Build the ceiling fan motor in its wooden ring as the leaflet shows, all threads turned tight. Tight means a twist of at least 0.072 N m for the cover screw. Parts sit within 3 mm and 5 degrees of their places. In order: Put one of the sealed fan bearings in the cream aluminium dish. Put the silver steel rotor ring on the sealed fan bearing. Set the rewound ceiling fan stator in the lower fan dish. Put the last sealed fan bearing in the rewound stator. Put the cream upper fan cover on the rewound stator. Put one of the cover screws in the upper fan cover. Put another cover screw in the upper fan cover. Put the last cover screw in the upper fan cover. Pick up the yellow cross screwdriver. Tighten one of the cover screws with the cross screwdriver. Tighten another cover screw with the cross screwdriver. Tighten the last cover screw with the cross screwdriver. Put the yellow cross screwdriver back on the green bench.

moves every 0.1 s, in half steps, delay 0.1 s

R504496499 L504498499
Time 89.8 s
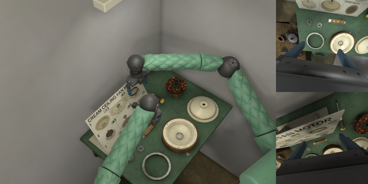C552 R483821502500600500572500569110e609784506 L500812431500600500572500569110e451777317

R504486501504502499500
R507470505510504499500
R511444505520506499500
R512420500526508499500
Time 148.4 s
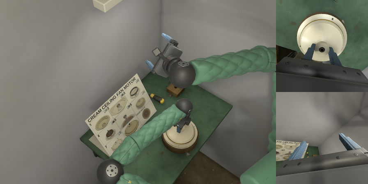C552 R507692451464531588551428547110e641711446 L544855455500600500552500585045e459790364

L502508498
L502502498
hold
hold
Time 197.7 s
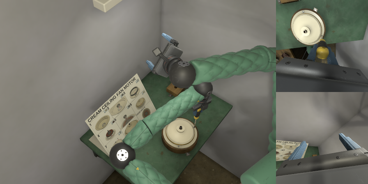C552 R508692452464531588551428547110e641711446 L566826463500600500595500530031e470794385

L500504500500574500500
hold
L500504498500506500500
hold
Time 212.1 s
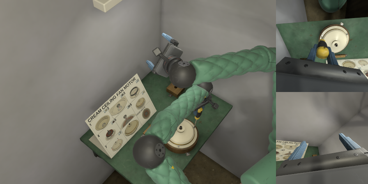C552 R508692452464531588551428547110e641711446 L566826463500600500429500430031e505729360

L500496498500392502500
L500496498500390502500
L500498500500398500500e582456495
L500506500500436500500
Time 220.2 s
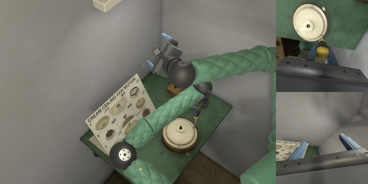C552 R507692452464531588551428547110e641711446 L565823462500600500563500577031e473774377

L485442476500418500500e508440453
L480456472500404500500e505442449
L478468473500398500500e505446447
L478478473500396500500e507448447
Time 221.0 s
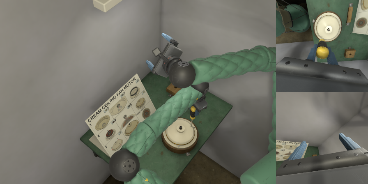C552 R507692452464531588551428547110e641711446 L556809452500600500431500573031e479747352

L482496472500398502500e524454452
L480498472500396500500e528452452
L480502472500396500500e530454454
L480502474500396500500e534454455
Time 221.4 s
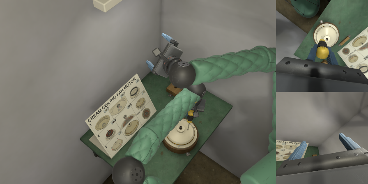C552 R507692451464531588551428547110e641711446 L551809446500600500400500503031e485736339

L480506474500396500500e539456458
L482508472500398500500e543456462
L482510472498396502500e548454463
L482512474498398502500e552456469
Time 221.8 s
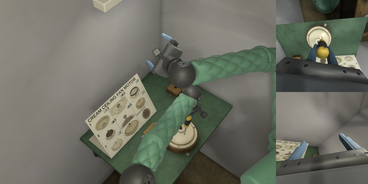C552 R507692451464531588551428546110e641711446 L546812439500600500434500425031e495725328

L480518474500394500500e559456472
L480522474500398500500e552464479
L482534474500402500500e509494491
L485540480500418502500e460526505
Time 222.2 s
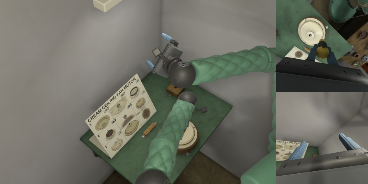C552 R507692451464531588551428547110e640711446 L542816435500600500496500400031e505717322

L488536485500446500500e451534513
L495522495500478500500e466524515
L504510497500492500500e482514515
L506500497
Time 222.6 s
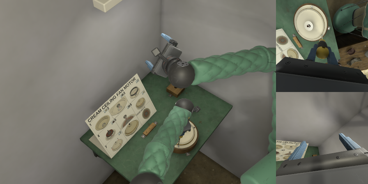C552 R506693452464531588551428547110e640711446 L540824432500600500530500405031e498722323

hold
hold
hold
hold
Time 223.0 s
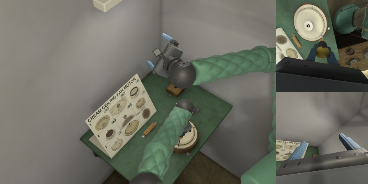C552 R508692451464531588551428546110e640711446 L540824432500600500531500405031e498722322

L502498502
L504498503
hold
hold
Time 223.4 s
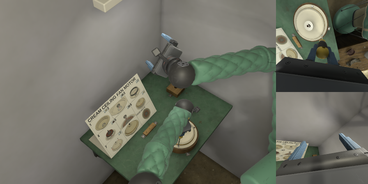C552 R507692451464531588551428547110e640711446 L540824433500600500530500405031e498722323

hold
hold
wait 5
L504500497e486514514
L506506497498500500500e476520517
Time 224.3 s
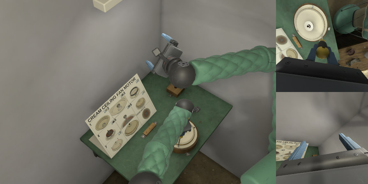C552 R507692451464531588551428547110e640711446 L540824432500600500530500405031e497722323

L504512497e470524520
L502514500500508500500e466528519
L504506499500542500500e450542517
L504502497500580500500
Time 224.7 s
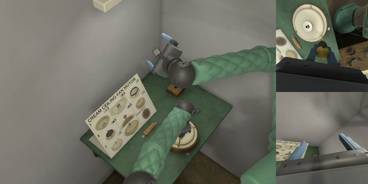C552 R507692451464531588551428547110e640711446 L541826432499600500510500400031e490728325

L502502498500598500500
L502502498500602498500e432568521
L502502498500604498500
L504502497500602500500
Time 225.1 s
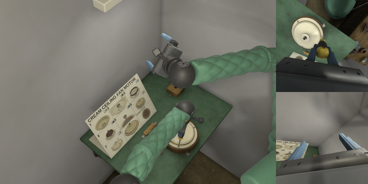C552 R507692451464531588551428547110e640711446 L540826432500600500446500416031e477741328

L504502497500604500500e449564523
L502502498500604498500
L502502498498602498500e457562522
L502502498498602500500
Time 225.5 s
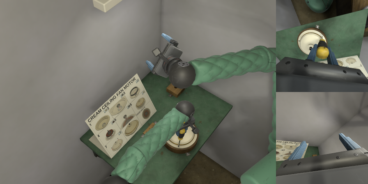C552 R507692451464531588551428547110e641711446 L540826432500600500403500476031e468753331

L502502498498604500500e461562523
L502502498498602498500
L502502498498602500500e469558524
L502502498498604500500
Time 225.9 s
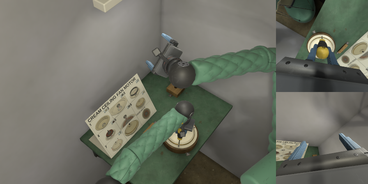C552 R507692451464531588551428547110e641711446 L540826432500600500419499559031e461764335

L502502500498602500500e473558524
L502502500498602500500
L502502500498598500500e481546521
L500502500498598498500e488532514
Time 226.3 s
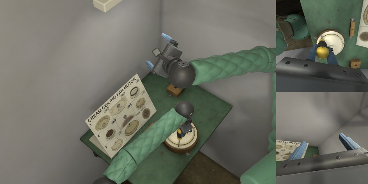C552 R507692451464531588551428547110e641711446 L540826432500600500472500596031e456774339

L502502500498600500500
L504502499498602500500e483548522
L502502502498602500500
L502502500498602500500e485554524
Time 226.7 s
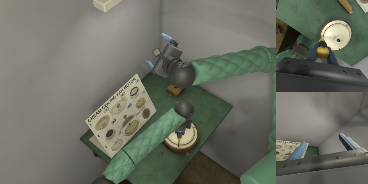C552 R507692451464531588551428547110e641711446 L540826432500600500546500589031e453782342

L504502499498602500500
L504502499498602500500e489552526
L504502499498602500500
L504502499498598500500e491548523
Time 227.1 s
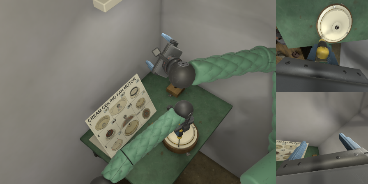C552 R507692451464531588551428547110e641711446 L540826432500600500597500523031e451792347

L504502499498564500500
L504502499498524500500
hold
hold
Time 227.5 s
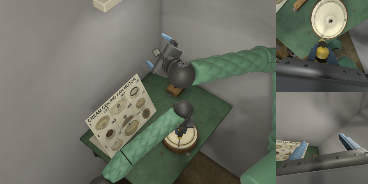C552 R507692451464531588551428546110e641711446 L540826432501600500600499504031e450795348

L504494499
L504486499498492502500
L504486499498454502500
L504490499500412500500e506466483
L502496498500394500500e507456475
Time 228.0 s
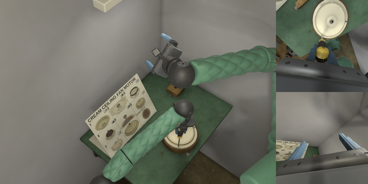C552 R507692451464531588551428547110e641711446 L540825432500600499596500527031e452790347

L501496496500390500500
L502496498500390502500e511458478
L504496499500390502500
L504496499500390500500e513456480
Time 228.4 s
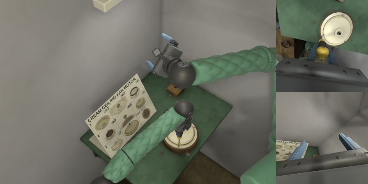C552 R507692451464531588551428546110e641711446 L540825432500600499545501589031e455779342

L504496499502392500500
L504496497502392502500e517456480
L504498497500392502500
L504496499500392500500e522454483
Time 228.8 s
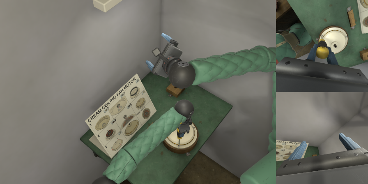C552 R507692451464531588551428546110e641711446 L540825431500600500456500590031e459768337

L504496499500392500500
L504496499500390502500e528450484
L506498499500394500500
L506496501500390500500e532448486
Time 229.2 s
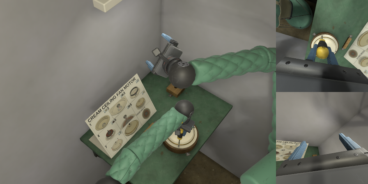C552 R507692451464531588551428547110e641711446 L540825431500600499408500539031e465757332

L504496501500390502500
L504494501500390502500e541444488
L504496501500390502500
L504496501500392502500e547446490
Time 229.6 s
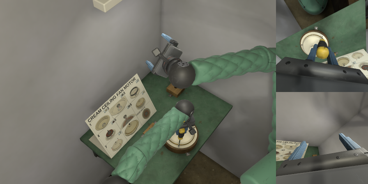C552 R507692451464531588551428546110e641711446 L540825432500600499409500459031e474744328

L504498501500390502500
L504496501500394500500e556444493
L504496501500390500500
L502496502500390502500
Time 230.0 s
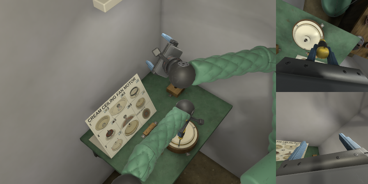C552 R507692451464531588551428547110e640711446 L540825432500600499479500402031e487730325

L502498500500400502500
L502506500500436500500
L502512500500486500500e490510515
L502510500500542500500e448542519
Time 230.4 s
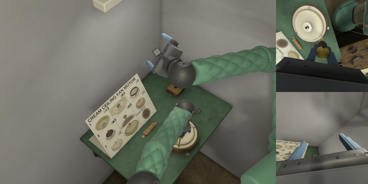C552 R508692451464531588551428546110e640711446 L541826432500600500526500403031e495724324

L502504498500586498500e426564520
L502502498500608498500
L501502496500612498500
L503502496500612500500e430572521
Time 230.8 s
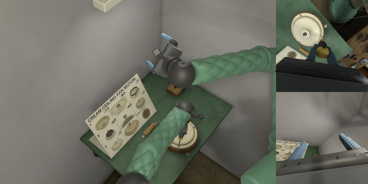C552 R507692452464531588551428547110e640711446 L540826432500600499464499407031e481737327

L504502497500610500500
L504502497498612500500e445568524
L502502498498608498500
L502502498498610498500e451568523
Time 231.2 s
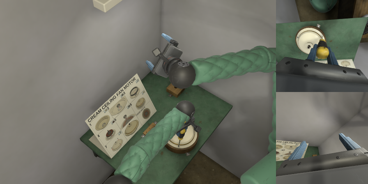C552 R507692451464531588551428547110e640711446 L540826432499600500407499463031e470750331

L500502498498612498500
L500502498498612498500e457568524
L502502498500610498500
L502502498500612500500e467564525
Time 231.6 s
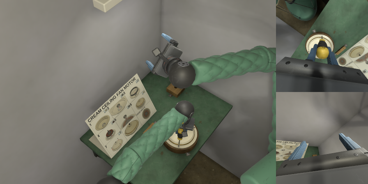C552 R507692451464531588551428547110e640711446 L540826432500600500410500543031e461763334

L502502498498610500500
L502502500498608500500e473560526
L502502500498612500500
L502502500498610500500e477560525
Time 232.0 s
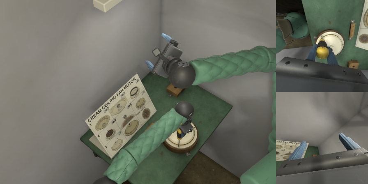C552 R507692451464531588551428547110e641711446 L540826432500600500470500595031e456774339

L502502500498610500500
L502502500498608500500e481558525
L502502500498612500500
L502502500498610500500e485556524
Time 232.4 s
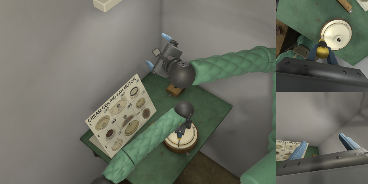C552 R507692451464531588551428547110e641711446 L540826432500600500550500587031e453785344

L502502502498608500500
L504502501498608500500e489552526
L504502499498604500500
L504502499498564500500
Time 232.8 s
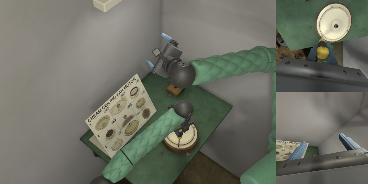C552 R507692451464531588551428547110e641711446 L540826432500600500597500523031e451795348

L504502499498522500500
hold
hold
L502494498
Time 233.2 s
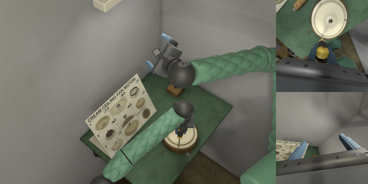C552 R507692451464531588551428546110e641711446 L540826432500600500600500504031e451796349

L502486498498494500500
L502486498498454500500e505478491
L504492499500412502500e506462481
L504494497502396502500e507458477
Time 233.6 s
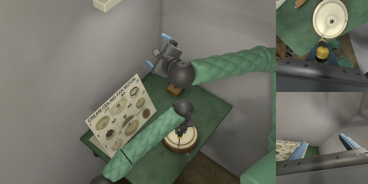C552 R507692451464531588551428547110e641711446 L539825432500600499596500528031e452791347

L504494497500392500500
L502496500500390500500e509460479
L502498500500392500500
L504496497500392502500e513456480
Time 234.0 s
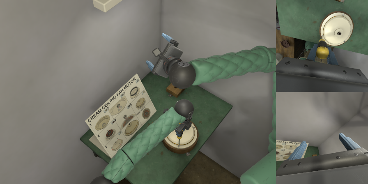C552 R507692451464531588551428546110e641711446 L540825432500600499545501589031e454780342

L504496497500392502500
L504496499502392502500e517454480
L504498499502392500500
L504496499500392500500e520454483
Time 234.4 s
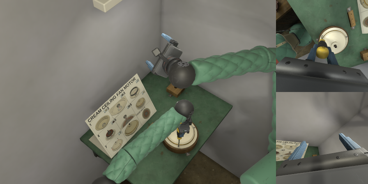C552 R507692451464531588551428546110e641711446 L540825432500600500457500590031e458769337

L504496499500390500500
L504496499500392502500e526450484
L506498499500390502500
L506496499500392502500e532450486
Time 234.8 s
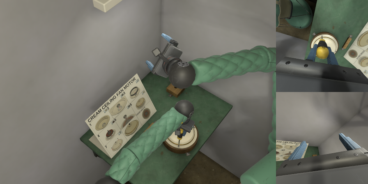C552 R507692451464531588551428547110e641711446 L540825431500600499408500538031e464757333

L504496499500394500500
L504496501500392500500e537448487
L504496501500392500500
L504496501500390502500e547444490
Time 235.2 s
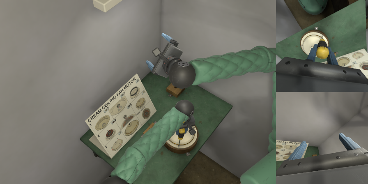C552 R507692451464531588551428546110e640711446 L540825432500600499409500459031e473745329

L504498501500392502500
L504496501500392502500e556444495
L502496502500390500500
L502496502500390500500e568440495
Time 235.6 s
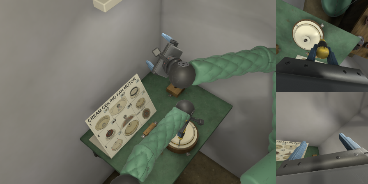C552 R507692451464531588551428547110e640711446 L540825432500600500468500405031e486732325

L502498502500398502500
L504504501500438502500e532476510
L502512500500486500500e484516516
L500510498500542500500e448544519
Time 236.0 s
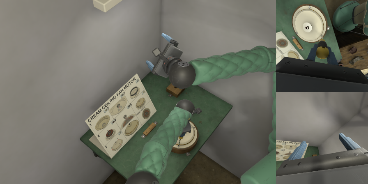C552 R508692451464531588552428546110e640711446 L541826432500600500526500403031e494725325

L502504498500586498500e428562520
L502502498500608498500
L503502496500612498500
L503502496500610500500e436570521
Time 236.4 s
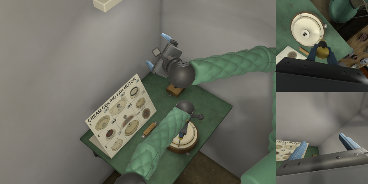C552 R507692452464531588551428547110e640711446 L540827432500600500455500411031e479738328

L503502496500610500500
L502502498498610500500e445570524
L502502498498610498500
L502502498498612498500e453568524
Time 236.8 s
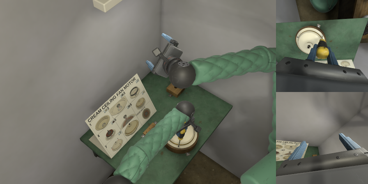C552 R507692451464531588551428546110e640711446 L540827432499600500407499463031e469751331

L502502498498610498500
L502502498498608500500e461564523
L502502498498608500500
L502502498498610500500e467564525
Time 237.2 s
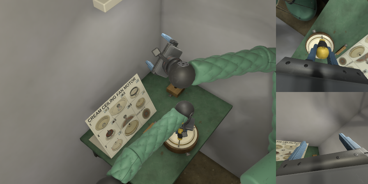C552 R507692451464531588551428547110e641711446 L540827432500600500410500544031e461764335

L500502498498608498500
L500502500498610498500e473560524
L502502500498610500500
L502502500498608500500e479556525
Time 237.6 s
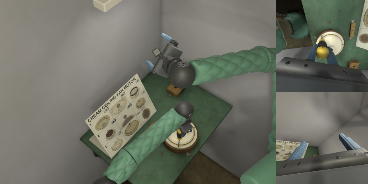C552 R507692451464531588551428547110e641711446 L540827432500600500471500596031e456775339

L502502500498606500500
L502502500498608500500e481558525
L504502499498610500500
L504502501498610500500e485558526
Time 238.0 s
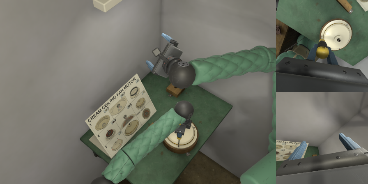C552 R507692451464531588551428547110e641711446 L540827432500600500550500586031e452786344

L504502501498610500500
L504502499498610500500e489556526
L504502499498600500500
L504502499498562500500
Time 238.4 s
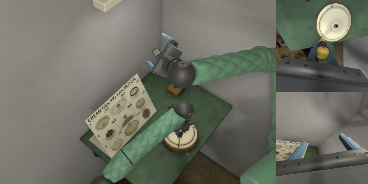C552 R507692451464531588551428547110e641711446 L540827432500600500598500522031e451796349

L502502500498522500500
hold
hold
L504494497
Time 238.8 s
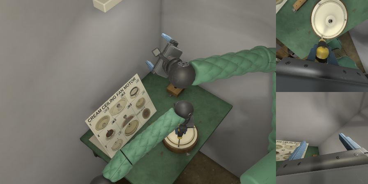C552 R507692451464531588551428546110e641711446 L540827432500600500600500504031e450797350

L504486497498492500500e502490498
L502486498498454500500e505474489
L502490500500412500500e506464481
L504494499500394502500e505462479
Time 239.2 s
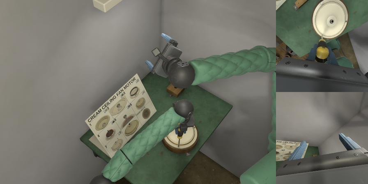C552 R507692451464531588551428547110e641711446 L540825432500600499596500528031e451791347

L504496497500392502500
L504498499500390500500e509460479
L502498500502390500500
L502496498500392502500e511456478
